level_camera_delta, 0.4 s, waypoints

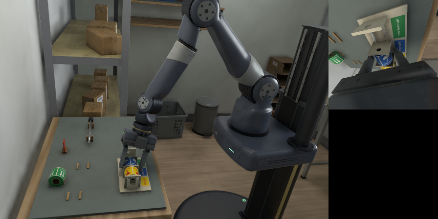R -61 578 746, -21 92 -33, 94 28 19, 58. Base. Camera 625, 4 43 90, 100 -9 0

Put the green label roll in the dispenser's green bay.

R506454515500500500500
